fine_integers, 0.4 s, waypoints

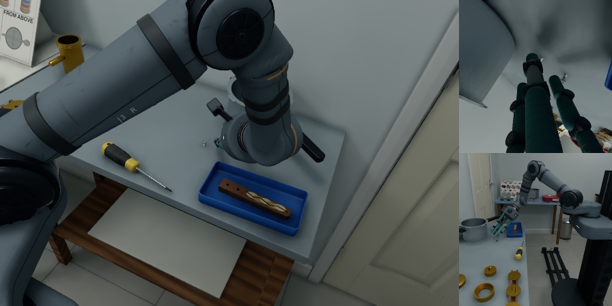R 658 -31 45, 59 48 -65, -55 -35 -76, 36. Base. Camera 66 -242 592, 68 23 -69, 41 -91 10
65821,-3054,4513,-20471,10736,-4254,3625,0,0,0

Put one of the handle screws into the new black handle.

67882,-1019,2286,-20822,10124,-4684,3625,3,0,1
